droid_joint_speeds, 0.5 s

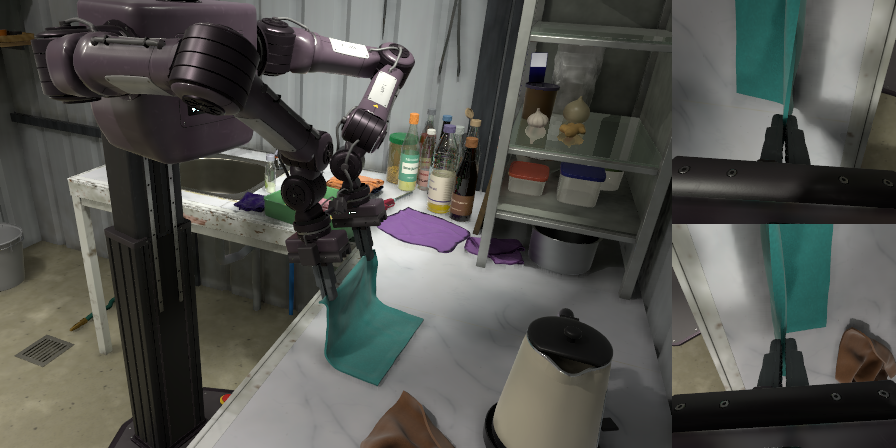R joints 98 1 -123 106 -58 -18 94, 394 31 140, 28 4 -96, 95 15 29, 4. L joints 78 59 -108 129 -66 -38 73, 365 212 139, 28 4 -96, -95 -15 -28, 3. Torso joints 825. Camera 873 -668 676, -51 75 -42, 82 58 5

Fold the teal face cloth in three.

[-0.21, -0.06, -0.11, -0.06, 0.07, -0.02, 0.00, 1.00, -0.22, -0.06, -0.10, -0.09, 0.19, -0.05, -0.09, 1.00, 0.005]
